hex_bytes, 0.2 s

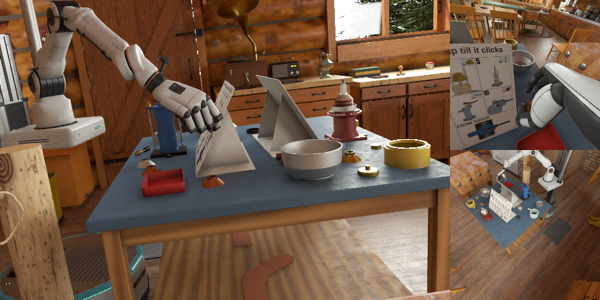R -86 222 1173, 21 91 35, 84 1 -54, 18, tips 24 39 155, 24 94 157, 9 62 105, -14 57 94, -30 56 84. Base. Camera 1097, -3 23 97, 99 11 0

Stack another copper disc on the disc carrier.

6408EE96F81F7F67BEDED800800800800800800800800800800800800800800800800800800
